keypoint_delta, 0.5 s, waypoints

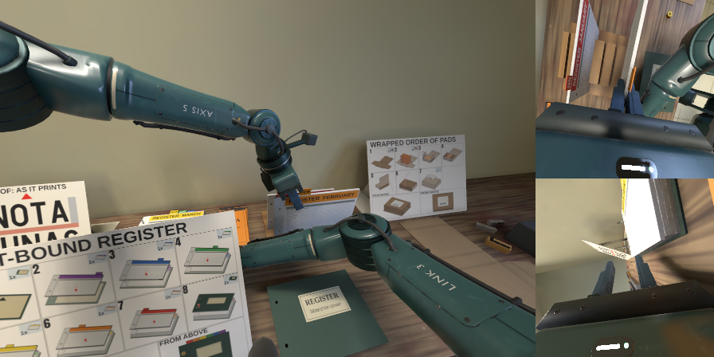R -276 435 336, -93 15 34, 16 99 0, 37. L 72 284 336, 42 91 6, 15 -1 -99, 5. Base. Camera 494, 0 54 84, 100 0 0

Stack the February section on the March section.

R603461491500461478489448511 L486419525509493479513497470 B500500500
